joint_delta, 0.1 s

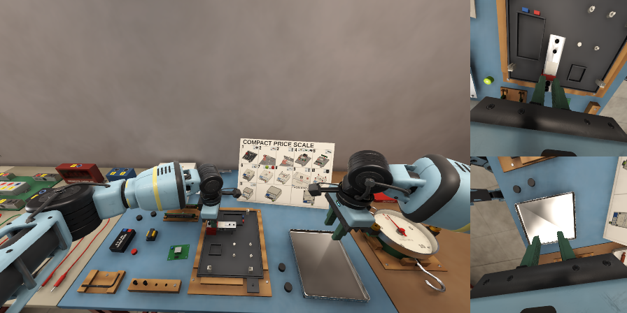R joints 95 59 -84 120 -92 92 150, 388 -265 186, 1 1 -100, 100 1 1, 33. L joints 86 24 -89 90 77 -85 -25, 472 90 81, 0 0 -100, -100 3 0, 14. Torso joints 506. Base. Camera 118 3 601, 84 3 -55, 3 -100 0

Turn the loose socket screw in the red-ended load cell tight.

R499499499499500499500499 L482498526492486484747500 B500500500
